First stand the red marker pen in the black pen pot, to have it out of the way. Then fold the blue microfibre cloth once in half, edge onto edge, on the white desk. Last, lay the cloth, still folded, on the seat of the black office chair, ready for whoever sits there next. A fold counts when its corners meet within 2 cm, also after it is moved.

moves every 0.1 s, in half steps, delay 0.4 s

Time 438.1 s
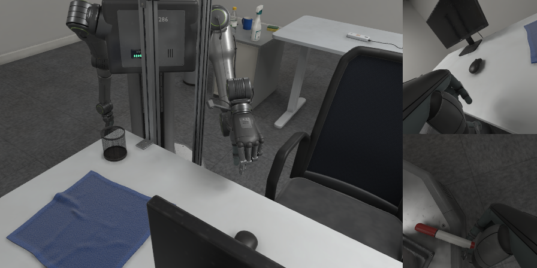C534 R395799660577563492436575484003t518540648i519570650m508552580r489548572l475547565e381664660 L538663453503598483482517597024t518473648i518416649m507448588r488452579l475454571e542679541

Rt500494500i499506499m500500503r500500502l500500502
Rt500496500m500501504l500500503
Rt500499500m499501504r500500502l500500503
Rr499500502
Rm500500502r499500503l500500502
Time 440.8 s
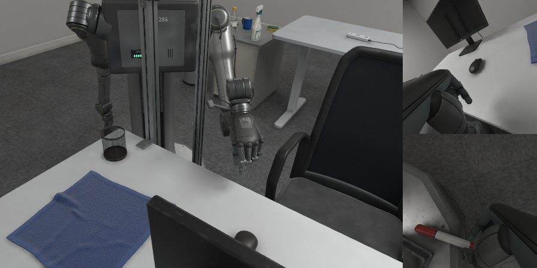C534 R394798660577563492436575484003t518541648i519571649m508552584r488548574l475547567e381663661 L538663453503598483482517597024t518473648i518416649m507448588r488452579l475454571e542679541

hold
Rm500501497r500501497l500501498
hold
R500496500
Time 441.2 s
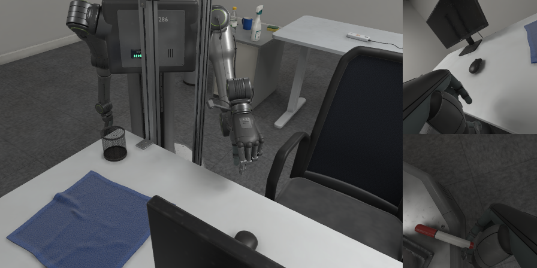C534 R394798660577563492436575484003t518541647i519571649m508552579r488548571l475548564e381663661 L538663453503598483482517597024t518473648i518416649m507448588r488452579l475454571e542679541

R500490500m500501499r499502499l500501499
R499482502
R500474500
R500468500
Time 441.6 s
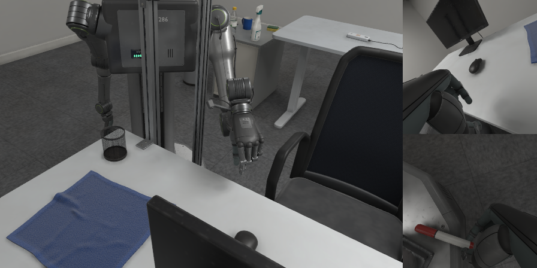C534 R394798660577563492436575484003t518541647i519571649m508553575r489549567l474549561e381663661 L538663453503598483482517597024t518473648i518416649m507448588r488452579l475454571e542679541

R500464500
R498470499
hold
hold
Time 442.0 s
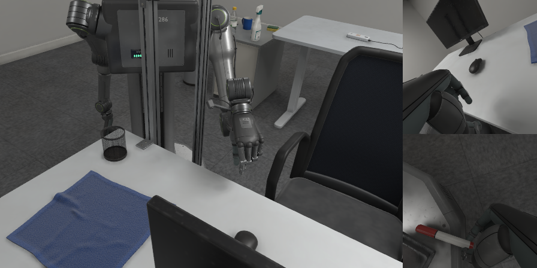C534 R394795660577563493436575484004t518541647i519571649m508554575r488551566l474550560e381660663 L538663453503598483482517597024t518473648i518416649m507448588r488452579l475454571e542679541

R500496500
hold
hold
hold
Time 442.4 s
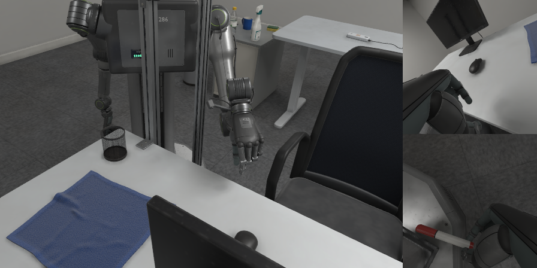C534 R394791660577563493436575484004t518541647i519571649m508554575r488551566l474550560e382655667 L538663454503598483482517597024t518473648i518416649m507448588r488452579l475454571e542679541

R500492500e502492501 L499492502e500494500
R500480500e502480501 L499478502e500480500
R499462502e502462501 L499460502e500464500
R500446500e502446504 L500444500e502450497
R500436500e502436508 L500436500e503442495
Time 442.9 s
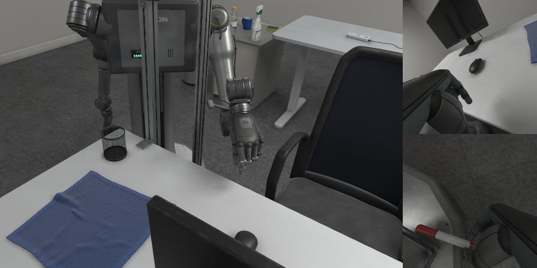C534 R394791660577563492436575484004t518541647i519571649m508554575r488551566l474550560e382655668 L538663454503598483482517597024t518473648i518416649m507448588r488452579l475454571e542679541

R500436500e502434508 L500434500e503440495
R500440500e502440504 L499438502e502442497
R500444500e502444501 L499442502e500444500
R500446500e500446500 L499444502e499446502
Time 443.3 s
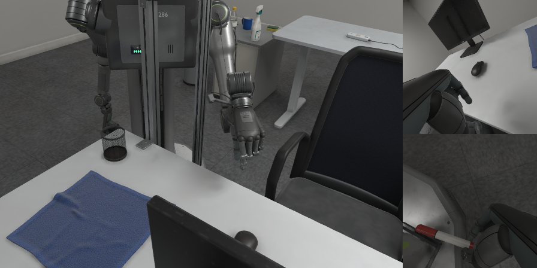C534 R394784660577563492436575484004t518541647i519571649m508554575r488551566l474550560e383650668 L538657454503598483482518597024t518473648i518416649m507448588r488452579l475454571e542674541

R500446500e501446498 L500446500e499446502
R500446500e500446500 L500446500e499446502
R500446500e500446500 L500446500e499446502
R500446500e500446500 L499444502e497446501
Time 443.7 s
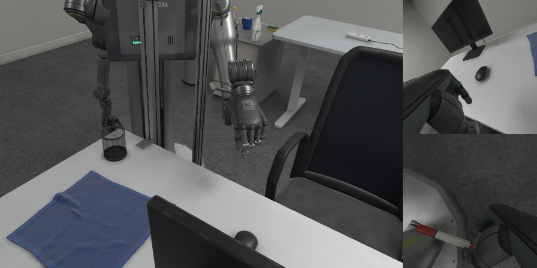C534 R394775660577563492436575484004t518541647i519571649m508554575r488551566l474550560e383639669 L538648454503598483482517597024t518473648i518416649m507448588r488452579l475454571e542665540

R500448500e499448497 L499446502e496448502
R499456502e498456492 L499454502e495452509
R499470502e496470491 L500470500e495464509
hold
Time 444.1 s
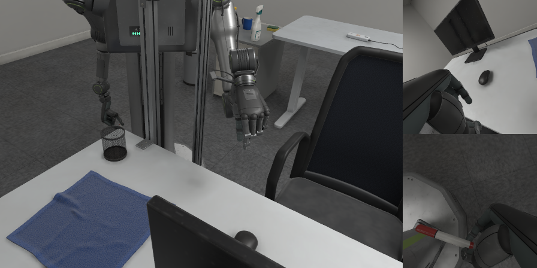C534 R394765660577563492436575484004t518541647i519571649m508554575r488551566l474550560e383630669 L538638454503598483482517597024t518473648i518416649m507448588r488452579l475454571e542656540

hold
R500498500
hold
L499496502
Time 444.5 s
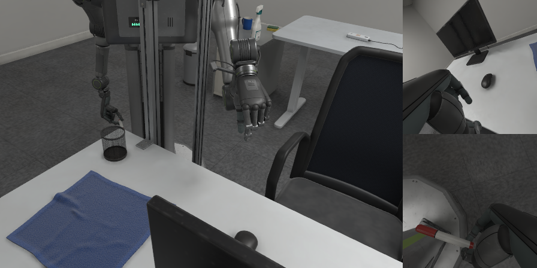C534 R394758660577563492436575484004t518541647i519571649m508554575r488551566l474550560e383623668 L538631454503598483482517597024t518473648i518416649m507448588r488452579l475454571e542648541

hold
R498496496499500502500
R483488477492496502500
R465474452484490504500
R445458420473482507500
R430444393463476509500
R423430373456470509500
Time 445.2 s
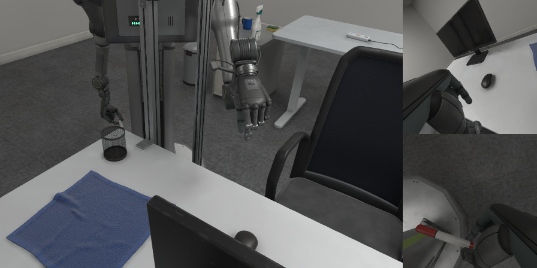C534 R394758660577563492436575484004t518541647i519571649m508554575r488551566l474550560e382622668 L538631454503598483482517597024t518473648i518416649m507448588r488452579l475454571e542647542

R423422358453466510500
R428414350451460509500
R435410345449456508500
R445408343449452505500
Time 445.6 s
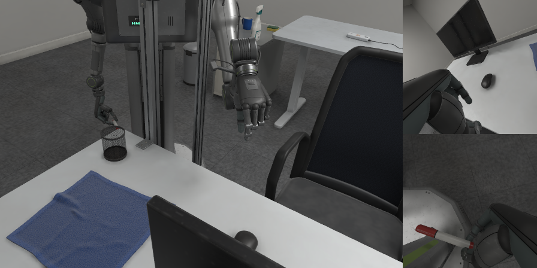C534 R386753649575565491436570469004t518541647i519571649m508554575r488551566l474550560e378618670 L538631454503598483482517597024t518473648i518416649m507448588r488452579l475454571e542647542

R452406343449450505500
R460406345449446505500
R467408349449444505500
R475410356451442504500
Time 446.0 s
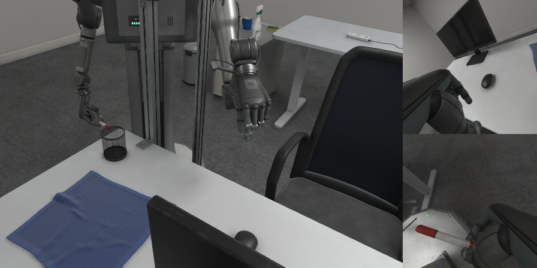C534 R374740626574567490442555439004t518541647i519571649m508554575r488551566l474550560e367613672 L538631454503598483482517597024t518473648i518416649m507448588r488452579l475454571e542647542

R480410363451442504500
R484410371453440505500
R488412377455440506500
R493412385455440506500
